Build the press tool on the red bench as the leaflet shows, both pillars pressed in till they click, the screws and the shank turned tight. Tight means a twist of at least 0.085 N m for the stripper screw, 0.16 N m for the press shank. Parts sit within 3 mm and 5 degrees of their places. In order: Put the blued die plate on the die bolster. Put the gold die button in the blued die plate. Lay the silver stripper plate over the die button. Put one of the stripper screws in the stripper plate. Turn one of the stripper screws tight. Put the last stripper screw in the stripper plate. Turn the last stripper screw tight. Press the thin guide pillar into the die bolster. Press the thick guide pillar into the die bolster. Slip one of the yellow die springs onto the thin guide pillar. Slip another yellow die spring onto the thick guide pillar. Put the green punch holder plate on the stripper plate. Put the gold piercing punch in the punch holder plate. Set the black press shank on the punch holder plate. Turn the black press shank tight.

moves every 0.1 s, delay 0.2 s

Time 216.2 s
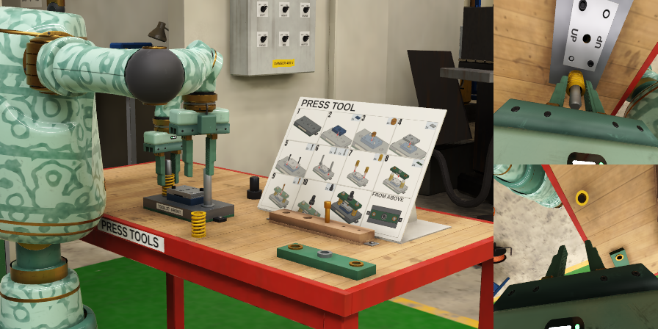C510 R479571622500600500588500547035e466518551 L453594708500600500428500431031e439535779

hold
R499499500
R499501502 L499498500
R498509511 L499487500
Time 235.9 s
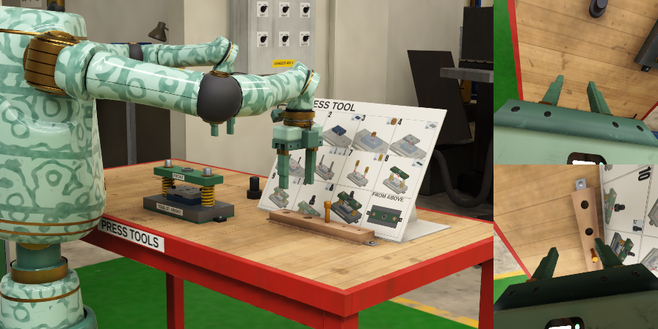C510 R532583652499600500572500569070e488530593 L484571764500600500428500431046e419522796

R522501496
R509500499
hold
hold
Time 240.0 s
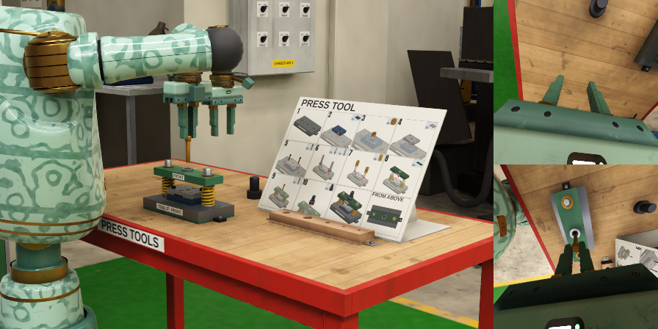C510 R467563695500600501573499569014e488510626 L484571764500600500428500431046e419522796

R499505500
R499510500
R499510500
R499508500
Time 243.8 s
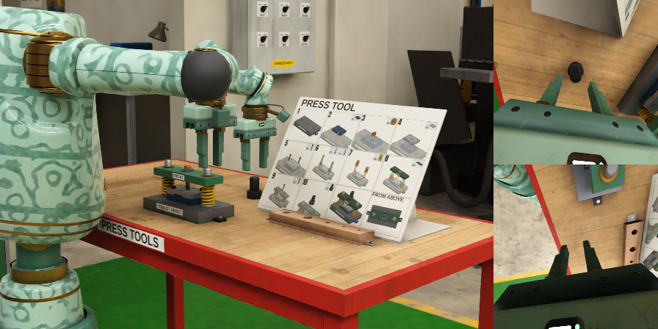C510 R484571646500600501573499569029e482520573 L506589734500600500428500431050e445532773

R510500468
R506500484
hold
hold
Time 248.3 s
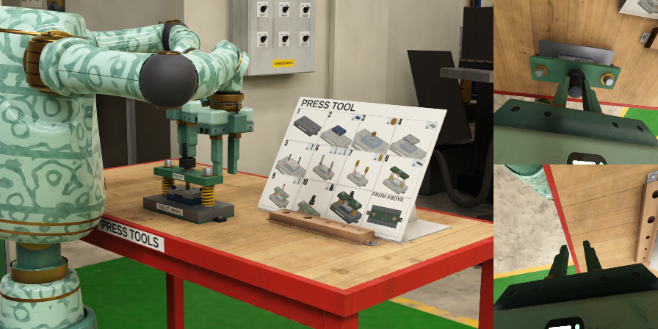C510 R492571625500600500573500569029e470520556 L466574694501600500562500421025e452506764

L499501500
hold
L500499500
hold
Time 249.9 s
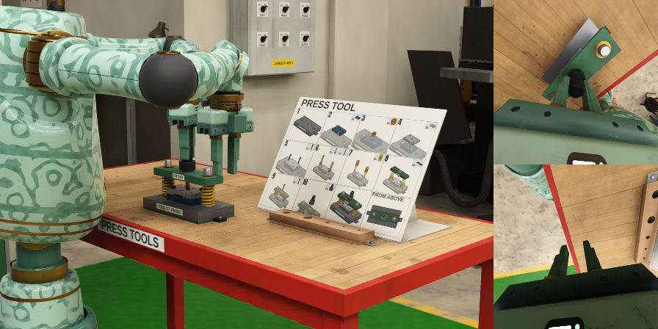C510 R492571625500600500573500569029e470520556 L466575694500600500461500408024e452516765

L500499500500555500500e499520499
L500499500500555500500
L500499499499555500500
L500499499499555500500e497520497
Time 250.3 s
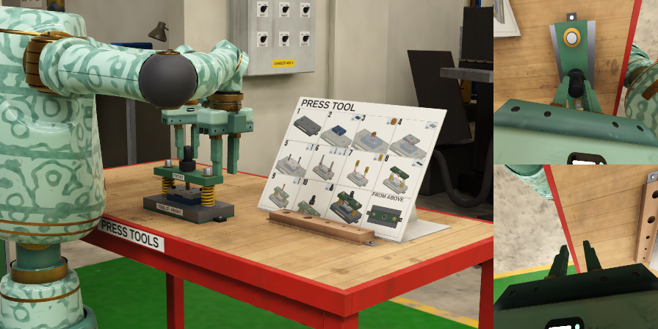C510 R492571625500600500573500569029e470520556 L466575695500600500406500467024e451526765

L500499499499555500500
L500499499499551500500
L500499499500532500500e498513497
L500499499500511500500
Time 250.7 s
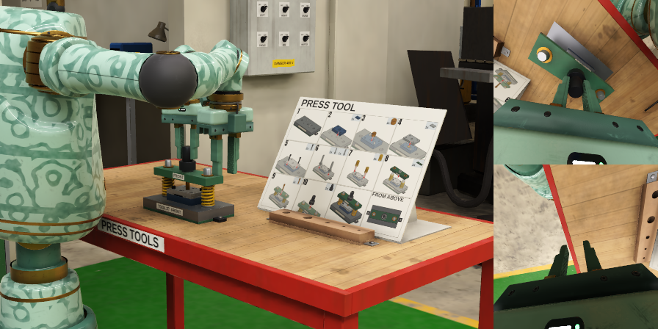C510 R492571625500600500573500569029e470520556 L466575695500600500411500546024e450534764

hold
hold
L500499500500523500500
L500498500499546500500
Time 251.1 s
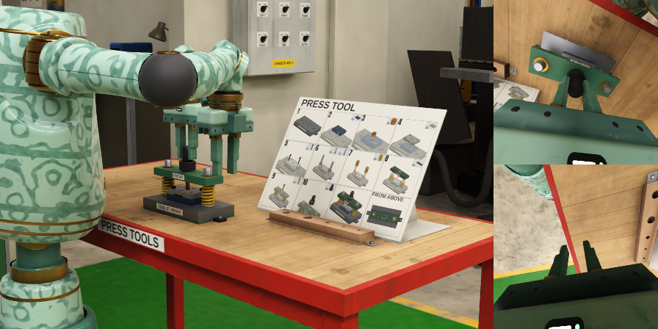C510 R492571625500600500573500569029e470520556 L466575695500600500422500562024e450537763

L499498500499554501500
L499498500500554500500e499509496
L499498500500555500500e501502498
L499498500500555500500e501498500
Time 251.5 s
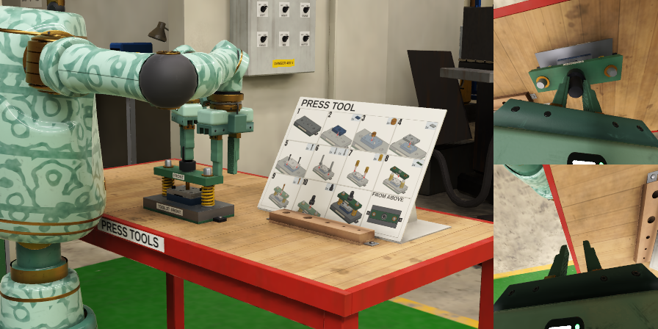C510 R492571625500600500573500569029e470520556 L466575695500600500475500597024e449541762

L499498500500555501500e501497500
L499498500500555501500e501497500
L499498500500555500500e501497500
L499498500500555500500e501497500
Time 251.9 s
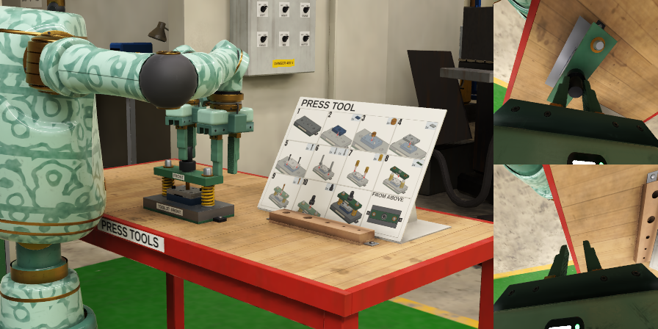C510 R492571625500600500573500569029e470520556 L466576695500600500555500584024e449542762

L499498500500555501500e501496501
L499497500500555501500
L498497500500555501500
L498497500500551501500
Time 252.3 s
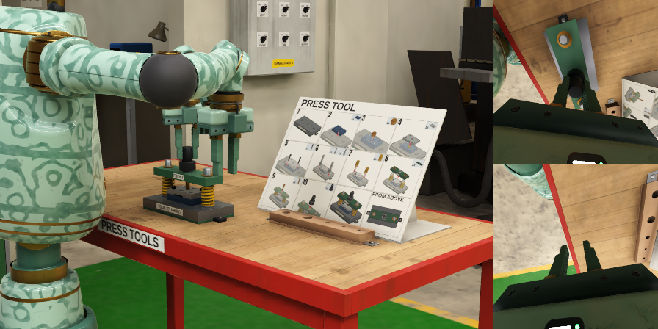C510 R492571625500600500573500569029e470520556 L466576695500600500599500516024e449542762

L498497499499532501500
L498497499499511501500
hold
L498497500500500501500
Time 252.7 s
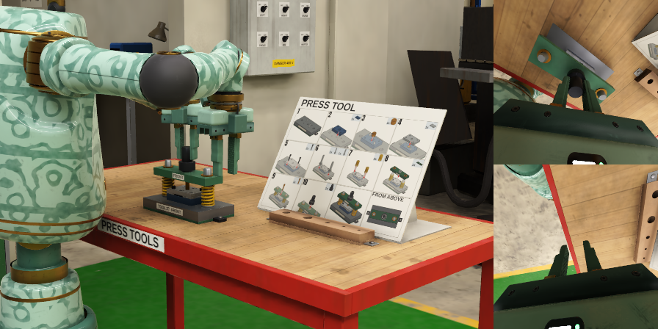C510 R492571625500600500573500569029e470520556 L466576695500600500591500458024e448546760

L498498500500500500514
hold
hold
L500500500
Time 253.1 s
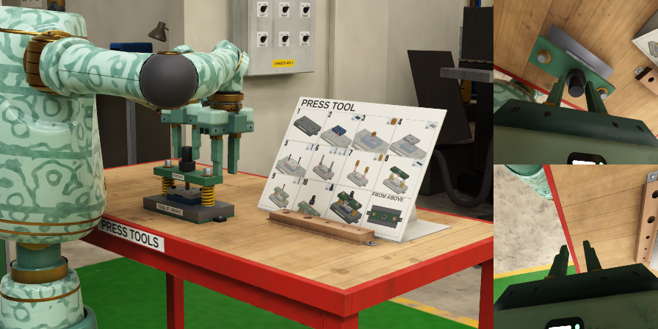C510 R492571625500600500573500569029e470520556 L466575695501600500590499457038e448547760

L500500500500495501500
L500500500500475501500
L500500500500453500500
L500500500500443500500
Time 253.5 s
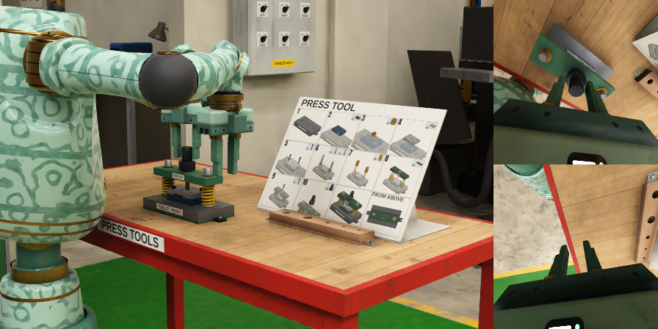C510 R492571625500600500573500569029e470520556 L466575695500600500593500465038e448546760

L500499500500441500500e504481506
L500499500500441500500
L500499500500441500500
L500499500500441500500
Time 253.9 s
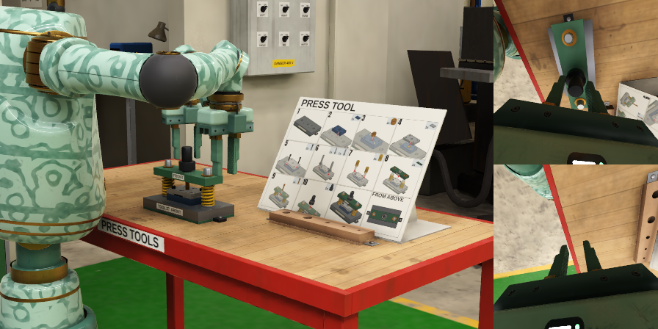C510 R492571625500600500573500569029e470520556 L466575695499600500588500547038e450538763

L500500499500441500500e502481503
L500500500500441500500
L500499500501441500500
L500499500501441500500e502480501
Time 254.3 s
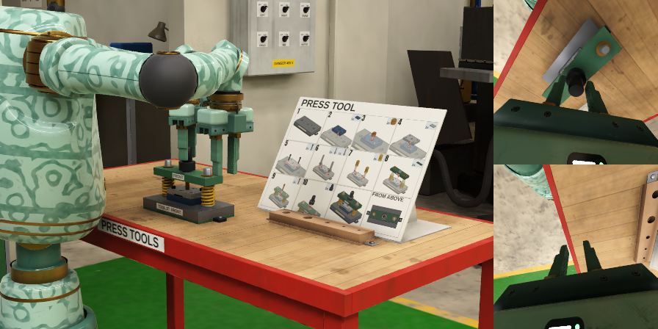C510 R492571625500600500573500569029e470520556 L466576695499600500519500598038e451529765

L499499500500441500500
L499499500500440500500
L500499500500441500500
L500499500500441500500e500482500
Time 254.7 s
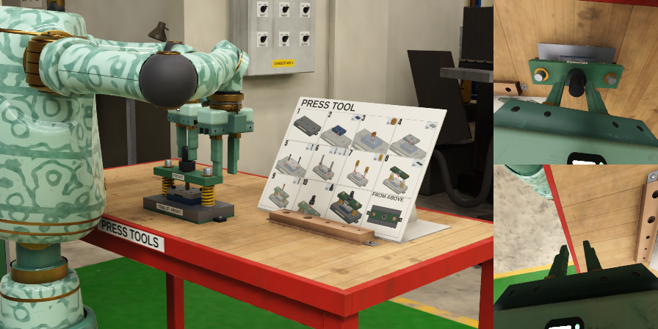C510 R492571625500600500573500569029e470520556 L466575695500600500435500576038e451520766

L499500500500441500500
L499500500500441500500
L500499500500441500500
L500499500500441500500
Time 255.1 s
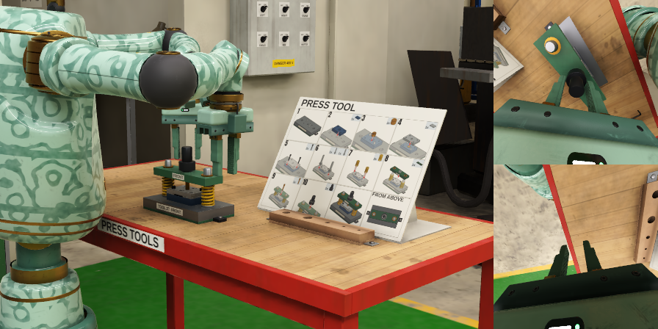C510 R492571625500600500573500569029e470520556 L466576695500600499400500497038e452511765

L500499500500441500500
L499499500500441500500e499482495
L499499500500441500500
L499499500500441501500
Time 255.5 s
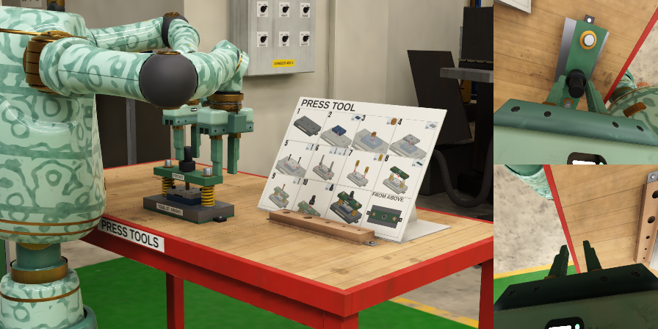C510 R492571625500600500573500569029e470520556 L466575695501600500440500420038e452502763

L500499500500441500500
L500499500500441500500
L499500500500445500500
L500500500500466500500
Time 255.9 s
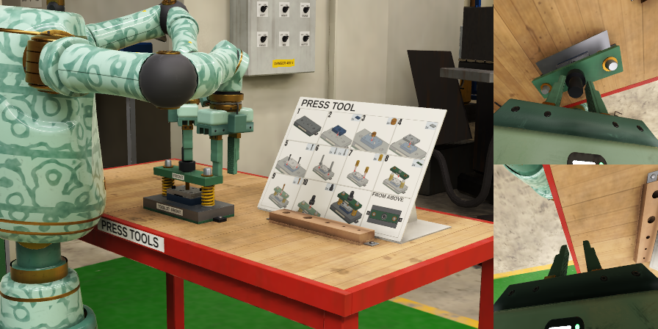C510 R492571625500600500573500569029e470520556 L466575695500600501524500403038e451493759

L500499500500488500500
L500499500
hold
L499500500500501500462
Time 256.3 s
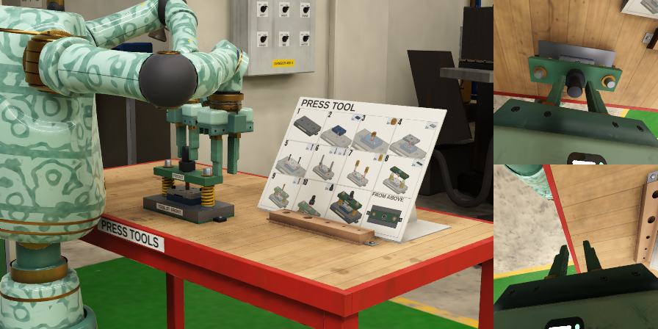C510 R492571625500600500573500569029e470520556 L466575695500600501562501422038e450487756

hold
hold
L500499499
L500499499500504500500
L500499499500524500500
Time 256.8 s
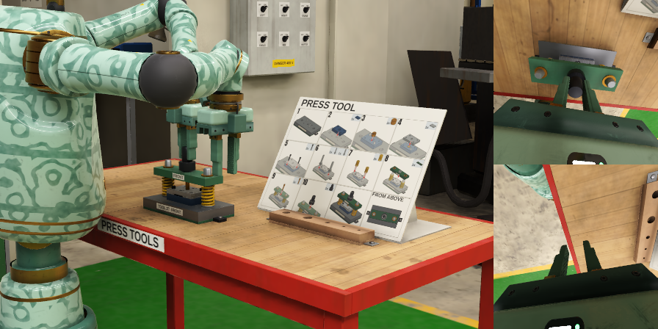C510 R492571625500600500573500569029e470520556 L466576695500600500562500421024e450487757

L500499499500547500500
L499499500500558500500
L499499500500560500500e502524512
L499499500500559500500
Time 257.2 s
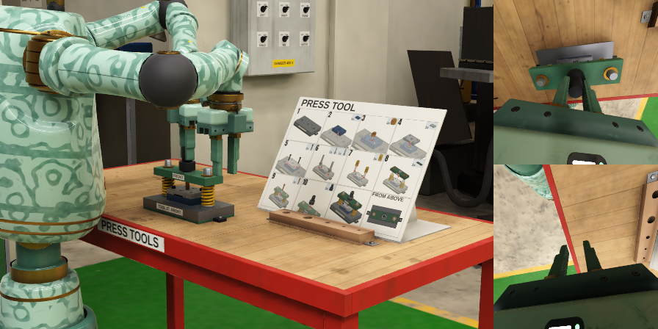C510 R492571625500600500573500569029e470520556 L466576695500600500530500405024e451491758

L499498500500559500500
L499498500500559500500
L499498500500559500500
L499498500500560500500
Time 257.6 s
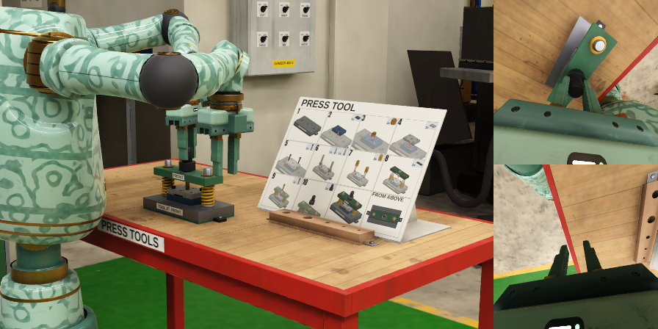C510 R492571625500600500573500569029e470520556 L466576694501600500444500417024e452501762

L499498500500560500500e500523505
L500498500500559500500
L500498500500559500500
L500498500500559500500
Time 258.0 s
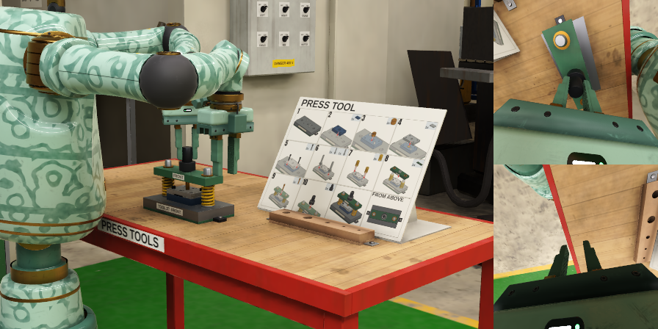C510 R492571625500600500573500569029e470520556 L466576694500600500400500492024e452510765

L500498500500559500500
L500498500500560500500e499521501
L500498500500559500500
L500498500500559500500
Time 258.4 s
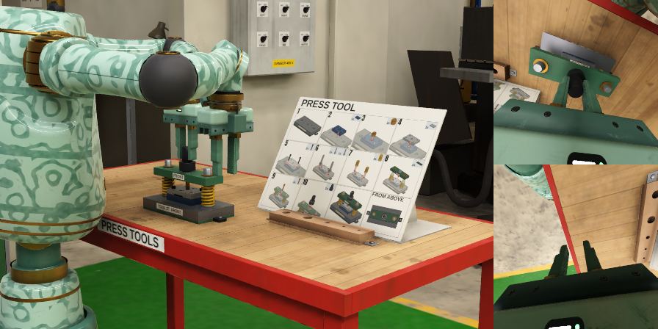C510 R492571625500600500573500569029e470520556 L466576695500600500431500572024e452518766

L500498500500559501500
L500498500500559501500e498521497
L500498499500559500500
L500498499500560500500
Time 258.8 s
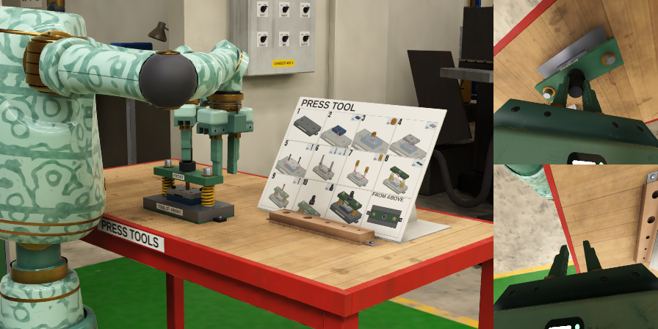C510 R492571625500600500573500569029e470520556 L466576695500600500513500599024e451527765

L500498499500559500500e498520494
L500498499499559501500
L500498499499559501500
L499498499499560500500e496520492
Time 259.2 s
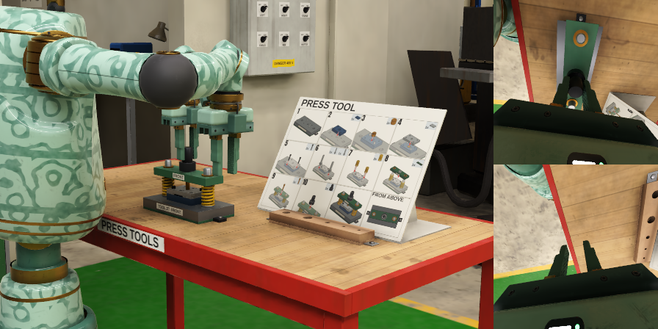C510 R492571625500600500573500569029e470520556 L466576695500600501585500552024e450537763

L499498499499555500500
L499498499500535501500
L499498499500513501500
hold
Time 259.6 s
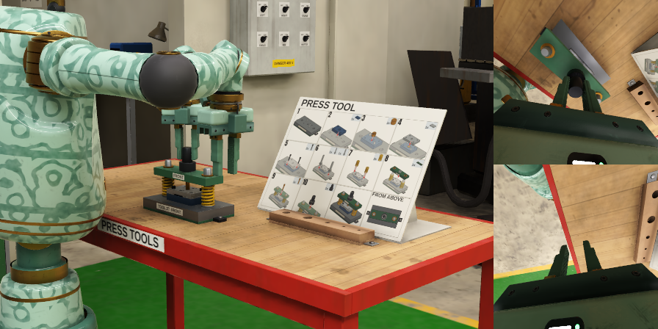C510 R492571625500600500573500569029e470520556 L466576695500600501595500468024e448545761

hold
L498498499500500501514
hold
hold
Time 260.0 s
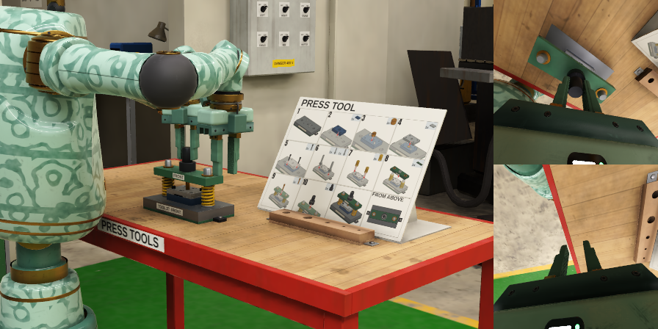C510 R492571625500600500573500569029e470520556 L466576695500600501591500458024e448546760

hold
L500500500500495500500
L500500500500475500500
L500500500500453500500e502487506
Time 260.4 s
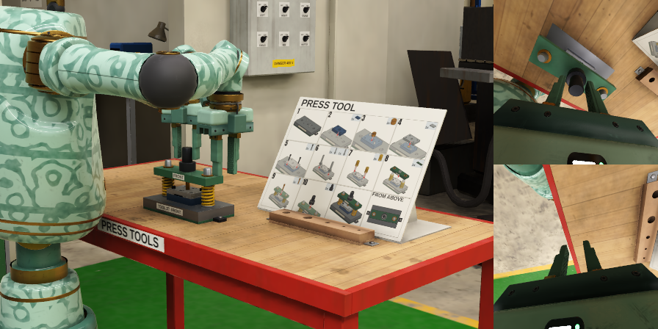C510 R492571625500600500573500569029e470520556 L466575695500600501590501457038e448545760

L500500500500443500500
L500500500500441500500
L500499500500441500500e503481506
L500499500500441500500
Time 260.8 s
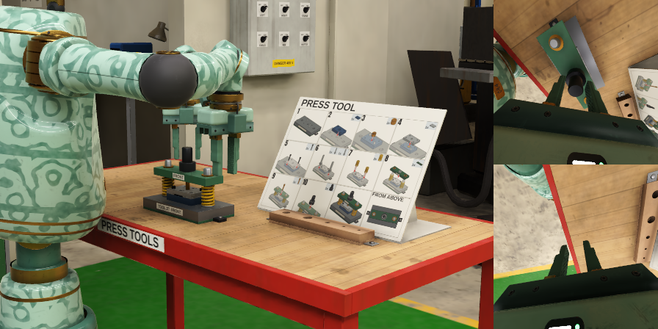C510 R492571625500600500573500569029e470520556 L466576695499600500599501515038e449540762

L499500500500441500500
L499499500500441500500e502480505
L499499500500441500500
L500499500501441500500
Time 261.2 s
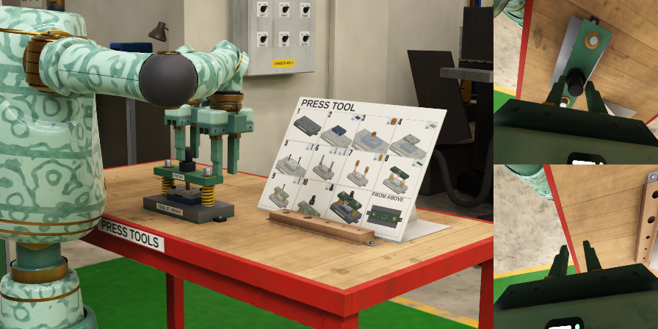C510 R492571625500600500573500569029e470520556 L466576695499600500550500587038e451531765

L500499500501441500500e502481501
L499499500500441500500
L499500500500441500500
L500500500500441500500
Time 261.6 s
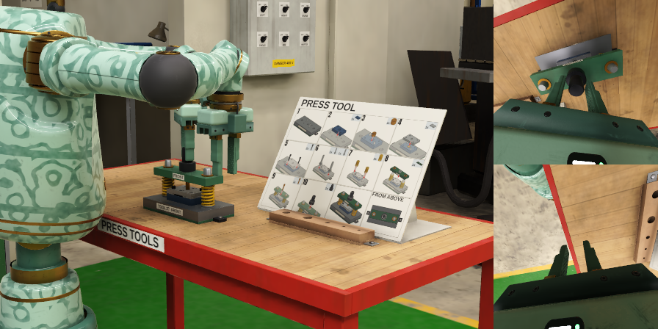C510 R492571625500600500573500569029e470520556 L466576695500600500464500593038e451522765

L500499500500441500500
L499499500500440500500
L499499500500441500500e500482497
L500499500500441500500
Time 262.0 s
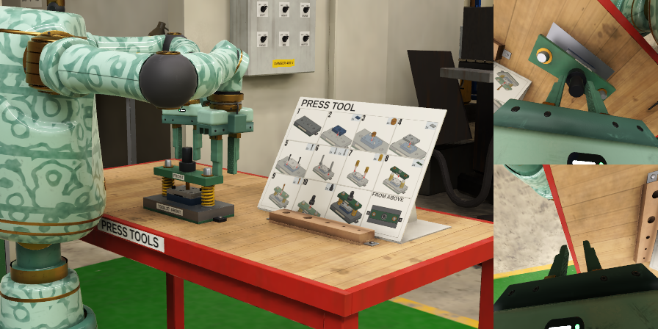C510 R492571625500600500573500569029e470520556 L466576695500600500405500530038e452513765

L500499500500441500500
L499499500500441500500
L499499500500441500500
L499499500500441500500
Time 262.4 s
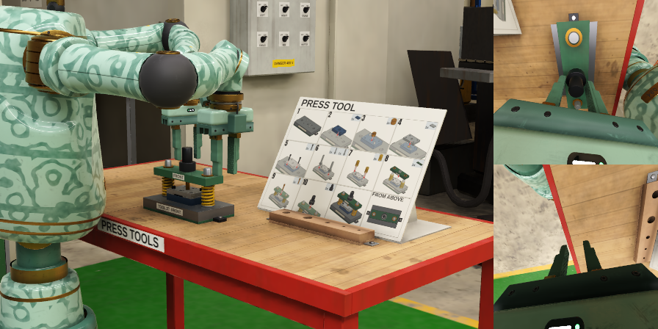C510 R492571625500600500573500569029e470520556 L466576695501600500417501444038e452505764

L500499500500441500500
L500499500500441500500e498482493
L499499500500441500500
L499500500500445500500
